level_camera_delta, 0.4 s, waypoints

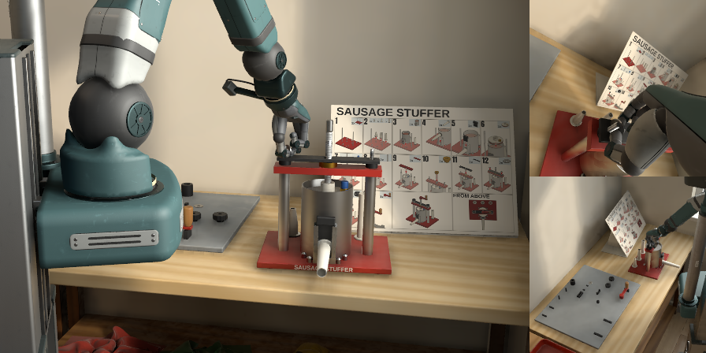R 53 334 1435, -2 100 3, 60 -1 80, 0, tips 18 36 106, 19 54 107, 7 43 69. Base. Camera 1391, 0 25 97, 100 -1 0

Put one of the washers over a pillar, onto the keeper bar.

R503500498500501500500t500500500i500499500m500500500 B500500500
